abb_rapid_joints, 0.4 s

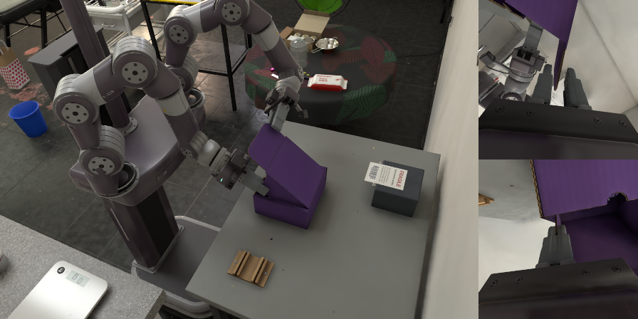R joints -37 0 54 117 41 -55 -6, 442 -54 108, 89 -1 -46, 2 100 2, 2. L joints 19 15 43 94 -103 -89 -23, 419 81 203, 12 -99 -11, 66 0 75, 22. Torso joints 675. Base. Camera 726 -637 868, -36 61 -70, 90 42 -10
T_ROB_R: MoveAbsJ [-36.5,0.0,54.0,116.5,40.5,-55.4,-5.7], vmax, fine, tool0;
T_ROB_R: g_MoveTo 2.4;
T_ROB_L: MoveAbsJ [18.6,15.3,43.3,94.4,-103.1,-89.5,-22.7], vmax, fine, tool0;
T_ROB_L: g_MoveTo 22.3;
Set_torso [675.0];
Set_base [0.0,0.0,0.0];

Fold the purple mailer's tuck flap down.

T_ROB_R: MoveAbsJ [-36.3,0.0,53.9,116.4,40.4,-54.9,-5.6], vmax, fine, tool0;
T_ROB_R: g_MoveTo 5.2;
T_ROB_L: MoveAbsJ [18.6,15.4,43.3,94.5,-103.1,-89.5,-22.8], vmax, fine, tool0;
T_ROB_L: g_MoveTo 16.3;
